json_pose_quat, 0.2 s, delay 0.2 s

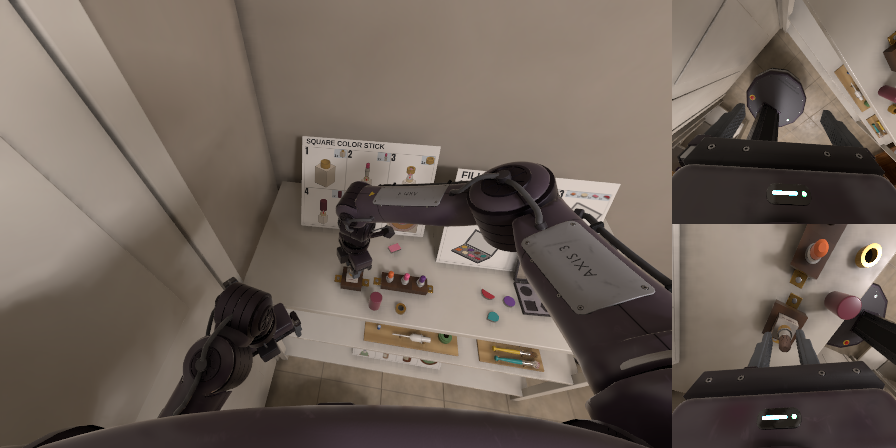R 521 -53 910, 0 0 -100, -93 -36 0, 34. L 284 132 1014, 0 -1 -100, 53 -85 0, 110. Base. Camera 130 0 1634, 61 -1 -80, -1 -100 0
{"right": {"position": [0.521, -0.053, 0.910], "rotation": [0.001, 0.825, -0.566, -0.001], "gripper": 0.034}, "left": {"position": [0.284, 0.132, 1.014], "rotation": [0.002, 0.961, 0.275, -0.002], "gripper": 0.110}, "base": [0.000, 0.000, 0.000]}

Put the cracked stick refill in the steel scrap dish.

{"right": {"position": [0.520, -0.053, 0.910], "gripper": 0.022}}
